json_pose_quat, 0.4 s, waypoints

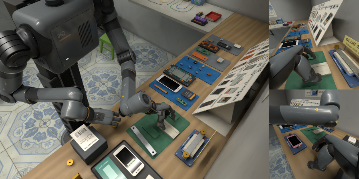R 332 -80 81, -16 48 -86, 94 33 0, 43, tips 17 17 123, 26 77 124, 6 77 124, -15 77 121. L 581 47 72, 47 -8 -88, -8 -100 5, 37, tips 17 -9 124, 27 -83 125, 6 -44 75, -13 -40 67. Base. Camera 682 -429 819, -35 57 -75, 84 54 2
{"right": {"position": [0.332, -0.080, 0.081], "rotation": [0.212, -0.559, -0.787, -0.153], "gripper": 0.043, "thumb": [0.017, 0.017, 0.123], "index": [0.026, 0.077, 0.124], "middle": [0.006, 0.077, 0.124], "ring": [-0.015, 0.077, 0.121]}, "left": {"position": [0.581, 0.047, 0.072], "rotation": [0.035, 0.968, -0.031, 0.246], "gripper": 0.037, "thumb": [0.017, -0.009, 0.124], "index": [0.027, -0.083, 0.125], "middle": [0.006, -0.044, 0.075], "ring": [-0.013, -0.040, 0.067]}, "base": [0.000, 0.000, 0.000]}

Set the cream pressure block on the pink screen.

{"right": {"gripper": 0.044, "middle": [0.006, 0.078, 0.124], "ring": [-0.016, 0.077, 0.121]}, "left": {"position": [0.582, 0.052, 0.013], "rotation": [0.039, 0.968, -0.030, 0.245]}}
